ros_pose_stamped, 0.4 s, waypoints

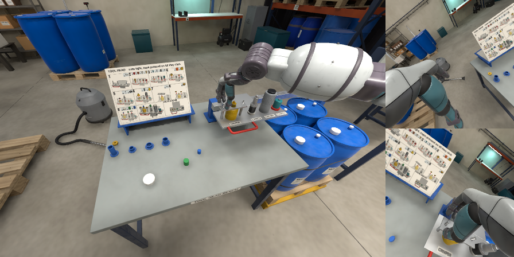R 745 -309 261, 0 1 -100, 100 4 0, 38, tips 21 29 153, 34 87 155, 9 87 154. L 635 544 434, 1 0 -100, -100 -1 -1, 119, tips 21 14 152, 30 -130 154, 6 -130 154. Base. Head -14 44. Camera 218 -20 648, 70 -18 -69, -24 -97 0
right_pose: {position: {x: 0.7454, y: -0.3088, z: 0.2611}, orientation: {x: -0.694, y: -0.720, z: -0.001, w: 0.004}}
right_gripper: {position: 0.0384}
right_thumb: {thumb_x: 0.0212, thumb_y: 0.0286, thumb_z: 0.1535}
right_index: {index_x: 0.0338, index_y: 0.0874, index_z: 0.1546}
right_middle: {middle_x: 0.0089, middle_y: 0.0874, middle_z: 0.1543}
left_pose: {position: {x: 0.6353, y: 0.5439, z: 0.4336}, orientation: {x: -0.709, y: 0.705, z: -0.003, w: 0.001}}
left_gripper: {position: 0.1190}
left_thumb: {thumb_x: 0.0214, thumb_y: 0.0135, thumb_z: 0.1519}
left_index: {index_x: 0.0299, index_y: -0.1296, index_z: 0.1536}
left_middle: {middle_x: 0.0058, middle_y: -0.1301, middle_z: 0.1545}
base: {forward: 0.0000, left: 0.0000, turn_left: 0.000}
head: {pan: -0.246, tilt: 0.766}

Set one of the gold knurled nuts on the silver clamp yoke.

right_pose: {position: {x: 0.7470, y: -0.2944, z: 0.2720}, orientation: {x: -0.687, y: -0.726, z: -0.001, w: 0.004}}
right_gripper: {position: 0.0496}
right_thumb: {thumb_x: 0.0212, thumb_y: 0.0216, thumb_z: 0.1535}
right_index: {index_x: 0.0338, index_y: 0.0944, index_z: 0.1546}
right_middle: {middle_x: 0.0089, middle_y: 0.0944, middle_z: 0.1543}
left_pose: {position: {x: 0.6355, y: 0.5441, z: 0.4335}, orientation: {x: -0.709, y: 0.705, z: -0.003, w: 0.001}}
base: {forward: 0.0002, left: 0.0000, turn_left: 0.000}
